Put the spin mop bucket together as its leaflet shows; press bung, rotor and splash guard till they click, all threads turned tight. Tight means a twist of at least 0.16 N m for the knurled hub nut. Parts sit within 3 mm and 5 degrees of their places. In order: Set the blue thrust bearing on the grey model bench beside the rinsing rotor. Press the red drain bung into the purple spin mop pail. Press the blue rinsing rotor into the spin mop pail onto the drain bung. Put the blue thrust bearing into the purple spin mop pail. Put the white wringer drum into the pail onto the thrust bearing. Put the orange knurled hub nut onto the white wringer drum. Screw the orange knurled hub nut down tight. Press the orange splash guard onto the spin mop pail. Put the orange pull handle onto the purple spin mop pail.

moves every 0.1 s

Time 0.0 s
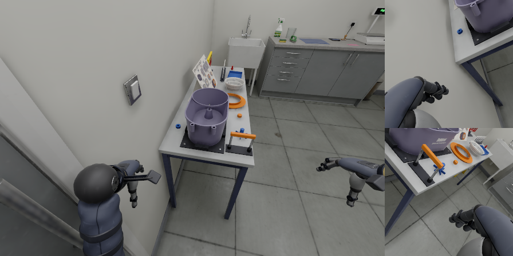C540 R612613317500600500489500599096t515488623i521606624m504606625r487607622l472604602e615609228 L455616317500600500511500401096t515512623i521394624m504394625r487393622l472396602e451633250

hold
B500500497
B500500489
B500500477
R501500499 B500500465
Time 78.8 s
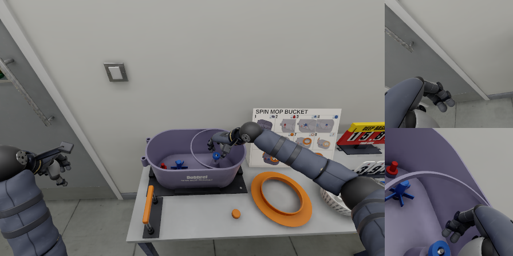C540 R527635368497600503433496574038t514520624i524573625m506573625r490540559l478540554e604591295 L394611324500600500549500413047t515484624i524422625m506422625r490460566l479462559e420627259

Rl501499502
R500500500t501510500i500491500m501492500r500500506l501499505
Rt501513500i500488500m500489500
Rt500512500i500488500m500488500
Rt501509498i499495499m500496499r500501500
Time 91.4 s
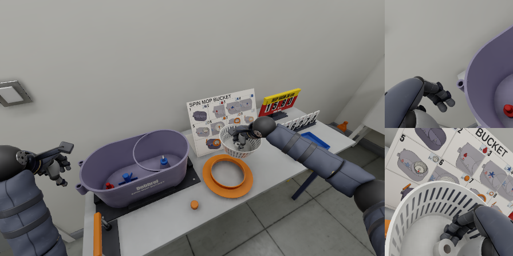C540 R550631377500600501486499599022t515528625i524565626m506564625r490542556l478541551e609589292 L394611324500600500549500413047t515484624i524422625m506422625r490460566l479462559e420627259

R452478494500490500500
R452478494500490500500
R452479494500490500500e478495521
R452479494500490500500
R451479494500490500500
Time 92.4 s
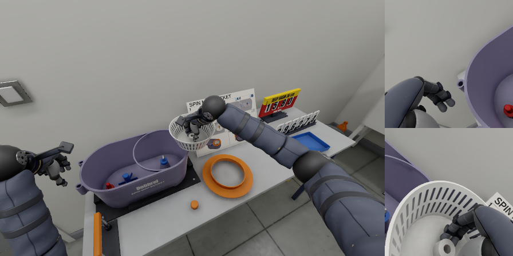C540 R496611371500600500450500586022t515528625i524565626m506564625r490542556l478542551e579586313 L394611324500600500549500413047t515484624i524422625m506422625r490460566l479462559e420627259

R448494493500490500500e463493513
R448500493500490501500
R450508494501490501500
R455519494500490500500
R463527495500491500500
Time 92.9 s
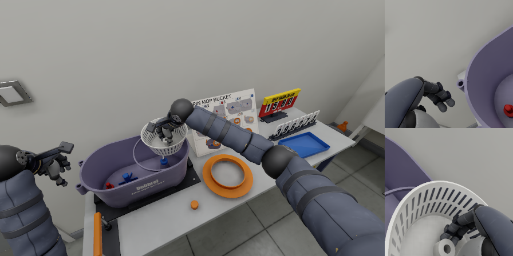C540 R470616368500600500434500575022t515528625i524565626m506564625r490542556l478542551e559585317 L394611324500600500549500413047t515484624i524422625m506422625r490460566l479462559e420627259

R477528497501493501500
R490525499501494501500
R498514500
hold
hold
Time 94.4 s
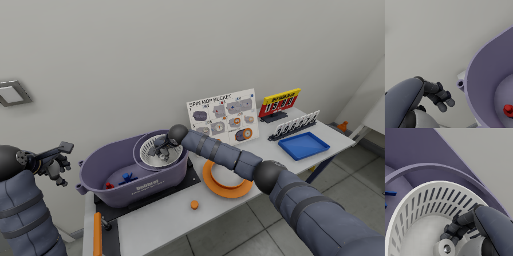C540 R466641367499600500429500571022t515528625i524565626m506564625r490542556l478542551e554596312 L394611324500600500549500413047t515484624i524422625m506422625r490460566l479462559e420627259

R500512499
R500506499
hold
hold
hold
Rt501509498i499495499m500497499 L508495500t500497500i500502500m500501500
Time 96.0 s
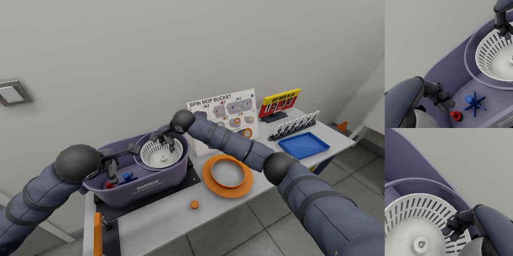C540 R475621367499600500437499578043t515518624i524576626m506575625r490540562l478540555e563590315 L439610324499600500540500409044t515483624i524424625m506424625r490460566l478461559e388602267

R551484502499508500500r500500502l501499504 L553509500500503499500e512474541
R553492502500508500500r500500502 L552510500500503499500e520479540
R553497502500507500500r500500502 L551511499500503500500e527483538
R552501501500507499500 L550512499500503500500e531485535
R552504501500508499500 L550514500500503499500e533485532
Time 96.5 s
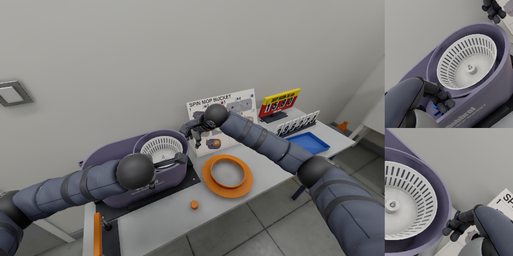C540 R503617368499600500449499586043t515517624i524576626m506575625r490540565l479539559e584589309 L467617323499600500536501407044t515483624i524424625m506424625r490460566l478461559e400591289

R553506502499508500500 L549517500500503499500e534483530
R553508502499507500500 L548520499500503500500e536481529
R552509502500507499500 L545523499500503500500e536484524
R551510502500508499500 L542527500500503499500e536497515
R551511502500508500500 L536533500500503499500e531511505
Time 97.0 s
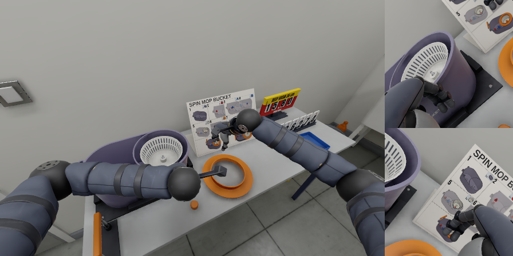C540 R531621369500600500463500593043t515517624i524576626m506575625r490540565l479539559e603588298 L492628323500600500531500405044t515483624i524424625m506424625r490460566l478461559e419583302

R551511501500508500500 L529539499500503500500e525518499
R551511501500508500500 L519537499500503500500e516517496
R551513502500507500500 L509531499e507514495
R550515502500507499500 L503520500500502499500
R549516502500508499500 L500509500
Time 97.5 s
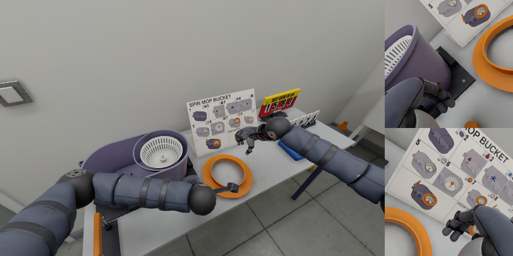C540 R559628370500600500476500597043t515517624i524576626m506575625r490540565l479539559e617585285 L501646323500600500526500403044t515483624i524424625m506424625r490460566l478461559e427591301

R541517501500507500500
R527518500500505500500
R514514500500503500500 L500499500
R505507500
hold
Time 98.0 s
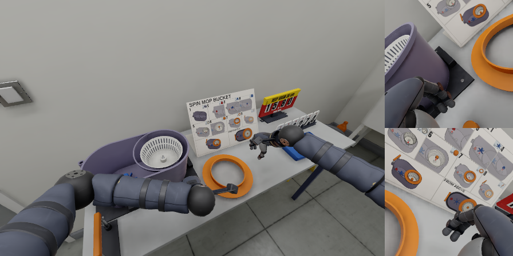C540 R572636370500600500484500599043t515517624i524576626m506575625r490540565l479539559e621584279 L501646323500600500526500403044t515483624i524424625m506424625r490460566l478461559e427592300

hold
hold
hold
L500511500
L499522500
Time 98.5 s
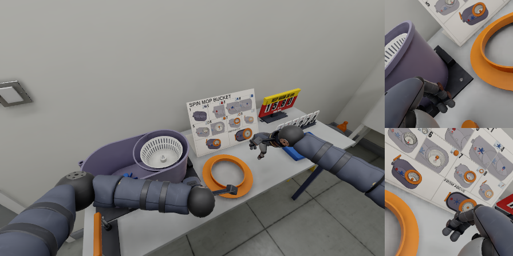C540 R572636370500600500484500599043t515517624i524576626m506575625r490540565l479539559e621584279 L501649323500600500526500403044t515483624i524424625m506424625r490460566l478461559e427592300

L499530499
L499532499e503512494
L500529500e504509495
L500522500
L500511500
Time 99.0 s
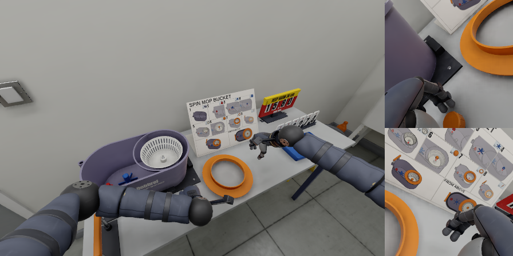C540 R572636370500600500484500599043t515517624i524576626m506575625r490540565l479539559e621584279 L501664323500600500526500403044t515483624i524424625m506424625r490460566l478461559e428598297

hold
L500500500
hold
Lt500496500i500504500m500505500
Lt500495500i500505500
Li500505500m500505500
Lt500496500i500505500m500505500
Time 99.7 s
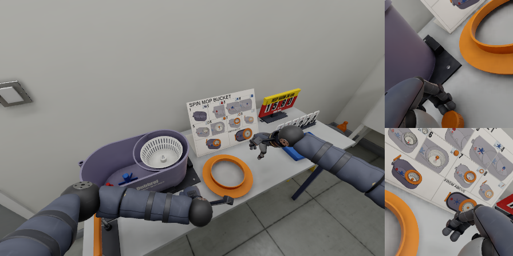C540 R572636370500600500484500599043t515517624i524576626m506575625r490540565l479539559e621584279 L501664323500600500526500403035t515479624i524428625m506428625r490460566l478461559e429599297

Lt500497500i500505500m500505500
Lt500497500i500505500m500505500
Lt500497500i500505500m500505500
Lt499500500i500505500m500506500
Li500501500m500501499
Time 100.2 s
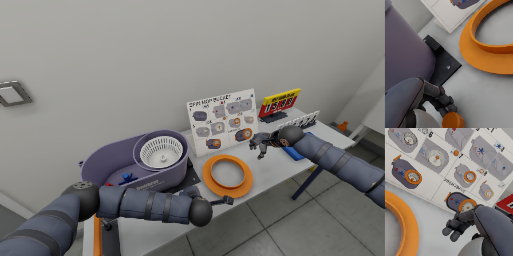C540 R572636370500600500484500599043t515517624i524576626m506575625r490540565l479539559e621584279 L501664323500600500526500403027t515477624i524435626m506435626r490460566l478461559e429599297

Lt500493499i500502499m500502498r500500499
Lt501486498i499503499m500503498r500500497l500500498
Lt502484496i499505498m500506497l501500497
L500498500499499500500m500507498r500500497
L500486500499498500500t501486497i499508498m500509498r500500497l501499498
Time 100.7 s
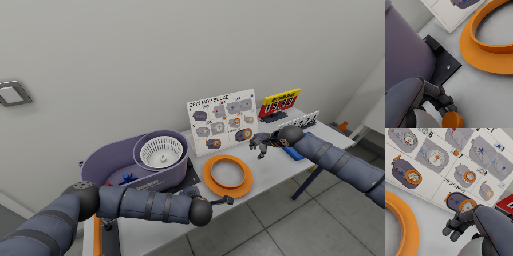C540 R572636370500600500484500599043t515517624i524576626m506575625r490540565l479539559e621584279 L501664323500600499526499404025t515475624i524434625m506434625r490460563l479460557e429599297

L500473500500496500500r500500497l501500498
L499462501501490500500r500500497l500500498e505490508
L498456502500485500500r500500497l500500498e510488509
L497452503500482501500e512486510
L496451505500481501500t502485496r500499498l500499498e513476514
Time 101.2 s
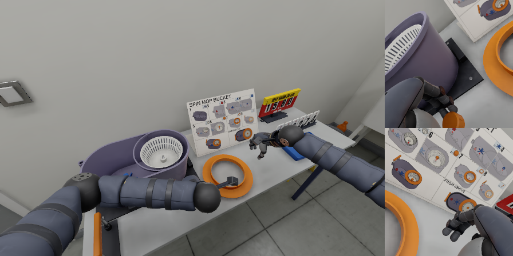C540 R572636370500600500484500599043t515517624i524576626m506575625r490540565l479539559e621584279 L500643324500600500546500411025t515476624i524436625m506436626r490460559l479460554e431593300

R500500500 L494453508500481500500e511457521
L492453511500481500500e508441523
L487456516500481501500t501485496r499499498l500499499e503440518
L483461521499481501500e499444512
L477471528499481500500e492452506
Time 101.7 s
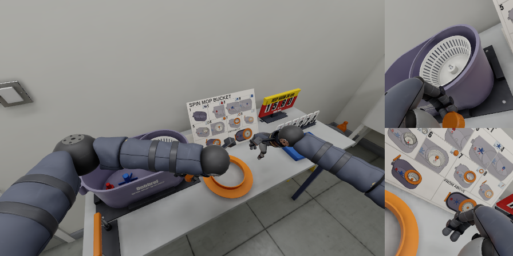C540 R572636371500600500484500599043t515517624i524576626m506575625r490540565l479539559e621584279 L494619331500600500574500433025t516475624i524435625m506435626r490459556l478458552e434566310

L472480533500482500500r500498499l500500499e492456503
L469492536500482501500e493462500
L469502537500481500500e496473499
L470509538500481500500e498489499
L470514536500481500500e500505500
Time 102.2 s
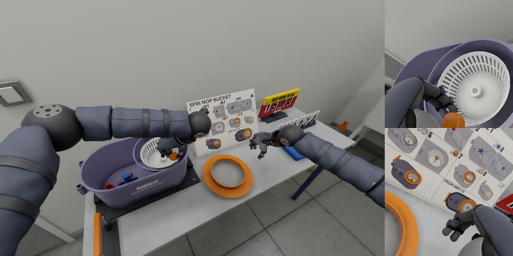C540 R572636371500600500484500599043t515517624i524576626m506575625r490540565l479539559e621584279 L479616351500600500593500462025t516475624i524435625m506435626r490457556l478458551e431549310

L471515535500482501500e504514501
L472514534501483501500e507513501
L478513526501486500500
L485511518501490500500
L492506509500495500500
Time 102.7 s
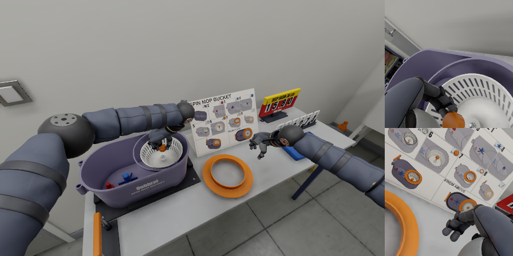C540 R572636370500600500484500599043t515517624i524576626m506575625r490540565l479539559e621584279 L466623366500600499600500490025t516475624i524435625m506435626r490457556l478458551e435556311

hold
hold
L500500499501500501500
hold
hold
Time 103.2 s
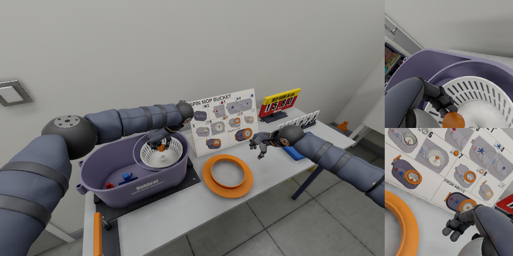C540 R572636371500600500484500599043t515517624i524576626m506575625r490540565l479539559e621584279 L465624367499600500600501492025t516475624i524435625m506435626r490457556l478458551e435556311

L500509500500500499500
L500517500
L500520499
L500517500
L500513500
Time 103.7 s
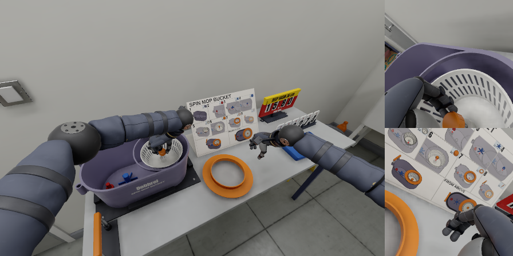C540 R572636370500600500484500599043t515517624i524576626m506575625r490540565l479539559e621584279 L465631367500600500600500492025t516475624i524435625m506435626r490457556l478458551e436561311

L500510500
L500508499
L500508499
hold
hold
